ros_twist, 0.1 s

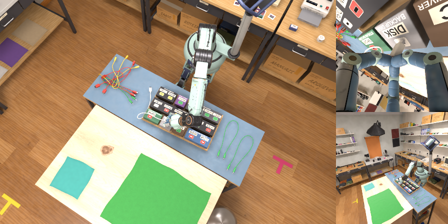R 604 76 90, 11 -63 -77, 89 41 -21, 0, tips 0 -7 133, 7 3 129, -5 8 134. Base. Camera 1095 351 1626, -34 -18 -92, -52 85 2

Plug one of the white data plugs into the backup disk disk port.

twist: {linear: {x: 0.000, y: 0.000, z: 0.000}, angular: {x: 0.00, y: 0.00, z: 0.00}}
gripper: {position: 0.000}
thumb: {thumb_x: 0.000, thumb_y: 0.000, thumb_z: 0.000}
index: {index_x: 0.000, index_y: 0.000, index_z: 0.000}
middle: {middle_x: 0.000, middle_y: 0.000, middle_z: 0.000}
cmd_vel: {linear: {x: 0.000, y: 0.000}, angular: {z: 0.00}}
